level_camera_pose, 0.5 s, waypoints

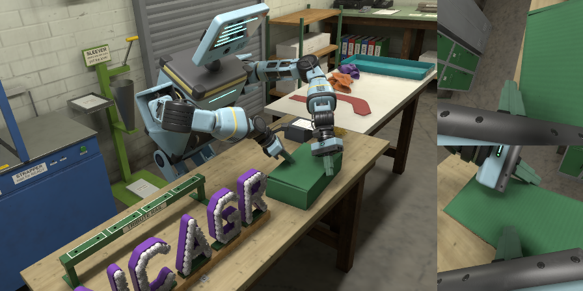R 225 725 1196, 68 73 5, 7 0 -100, 0. L 354 750 1127, -3 72 -69, -65 51 56, 0. Base. Camera 829, -4 47 88, 100 7 0
R556681549568573505507500400000 L588688532497572431435551556000 B500500500

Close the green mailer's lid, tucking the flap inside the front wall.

R556684551568573505506500400000 L589686532497572431435552556000
